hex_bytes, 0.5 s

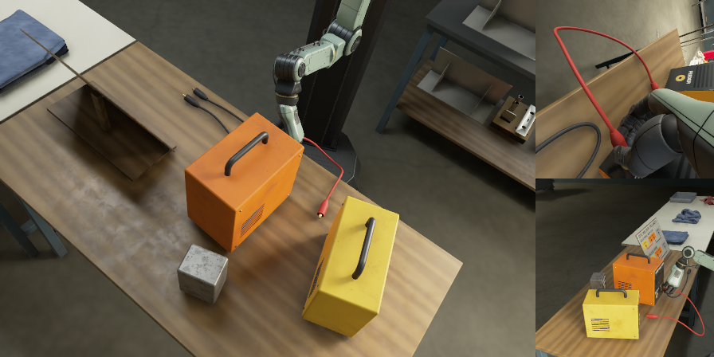R 134 1052 813, -54 81 -23, 76 34 -56, 14, tips 22 44 147, 30 79 150, 8 75 149, -14 52 67. Base. Camera 1118, 10 83 55, 99 -12 0

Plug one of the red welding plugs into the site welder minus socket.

7B17F7831800800800FFF800800800800800800800800800800800800800800800
